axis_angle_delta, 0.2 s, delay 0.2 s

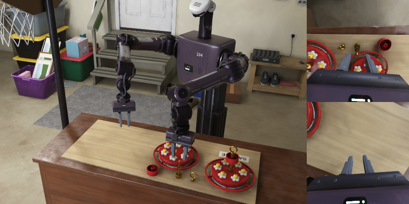R 594 -82 106, 13 16 -98, 77 -64 0, 28. L 635 296 127, 0 0 -100, 30 -95 0, 40. Base. Camera 1530 945 954, -66 -59 -46, -67 74 1

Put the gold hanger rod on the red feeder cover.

right position: 0.0 0.0 0.0; rotation: -0.02 0.99 0.16 0.1
left position: 0.0 0.1 -2.0; rotation: -0.01 0.01 1.00 8.4
base: 0.0 0.0 0.0
